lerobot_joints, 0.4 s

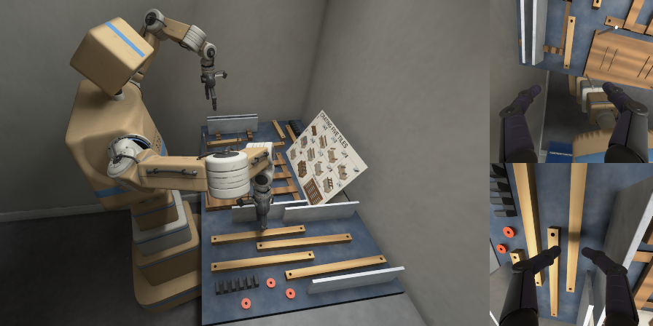R joints 118 45 -132 104 -71 10 68, 378 -399 93, -3 -13 -99, 24 96 -13, 32, tips 0 -25 146, 0 24 146. L joints 142 19 -121 98 -72 45 -107, 384 202 292, 0 0 -100, 0 -100 0, 100, tips 0 59 146, 0 -58 147. Torso joints 480. Base. Camera 131 -798 821, 30 67 -68, 92 -39 2
{"right_j1.pos": 118.1, "right_j2.pos": 44.6, "right_j3.pos": -132.2, "right_j4.pos": 103.5, "right_j5.pos": -70.8, "right_j6.pos": 9.8, "right_j7.pos": 67.5, "right_grip.pos": 26, "right_thumb_x.pos": 0.0, "right_thumb_y.pos": -24.7, "right_thumb_z.pos": 146.2, "right_index_x.pos": 0.0, "right_index_y.pos": 24.2, "right_index_z.pos": 146.3, "left_j1.pos": 141.9, "left_j2.pos": 18.8, "left_j3.pos": -121.1, "left_j4.pos": 98.3, "left_j5.pos": -71.9, "left_j6.pos": 44.8, "left_j7.pos": -106.5, "left_grip.pos": 79, "left_thumb_x.pos": 0.0, "left_thumb_y.pos": 58.7, "left_thumb_z.pos": 146.0, "left_index_x.pos": 0.0, "left_index_y.pos": -57.5, "left_index_z.pos": 146.6, "t1.pos": 480.0, "forward.pos": 0.0, "left.pos": 0.0, "turn_left.pos": 0.0}

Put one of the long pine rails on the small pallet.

{"right_j1.pos": 114.6, "right_j2.pos": 44.5, "right_j3.pos": -132.5, "right_j4.pos": 102.4, "right_j5.pos": -68.6, "right_j6.pos": 7.5, "right_j7.pos": 67.8, "right_grip.pos": 26, "right_thumb_x.pos": 0.0, "right_thumb_y.pos": -25.5, "right_thumb_z.pos": 145.4, "right_index_x.pos": 0.0, "right_index_y.pos": 24.6, "right_index_z.pos": 146.4, "left_j1.pos": 141.9, "left_j2.pos": 18.8, "left_j3.pos": -121.1, "left_j4.pos": 98.3, "left_j5.pos": -71.9, "left_j6.pos": 44.8, "left_j7.pos": -106.5, "left_grip.pos": 79, "left_thumb_x.pos": 0.0, "left_thumb_y.pos": 58.8, "left_thumb_z.pos": 146.0, "left_index_x.pos": 0.0, "left_index_y.pos": -57.9, "left_index_z.pos": 146.5, "t1.pos": 479.9, "forward.pos": 0.1, "left.pos": 0.2, "turn_left.pos": 0.0}
